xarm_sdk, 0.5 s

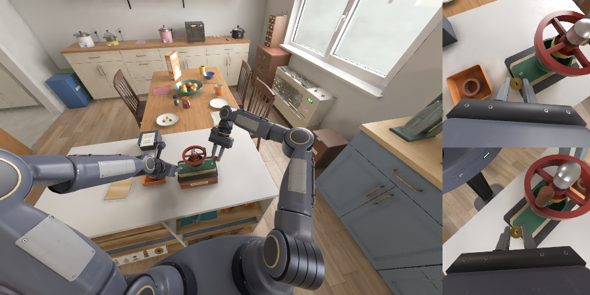R 509 -92 145, -41 38 -83, 67 74 1, 24. L 493 112 138, 47 -31 -83, -55 -84 0, 26. Base. Camera 51 -18 720, 66 -15 -73, -22 -98 0
right.set_servo_cartesian([508.6, -91.8, 145.2, 179.6, -34.0, 138.3])
right.set_gripper_position(186)
left.set_servo_cartesian([493.2, 111.9, 138.2, 179.8, -34.1, -33.1])
left.set_gripper_position(200)
base.move(0.0, 0.0, 0.0)

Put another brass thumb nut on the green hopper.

right.set_servo_cartesian([508.6, -69.8, 140.8, 179.9, -34.1, 147.4])
right.set_gripper_position(110)
left.set_servo_cartesian([511.8, 86.9, 142.3, 179.9, -34.3, -33.1])
left.set_gripper_position(129)
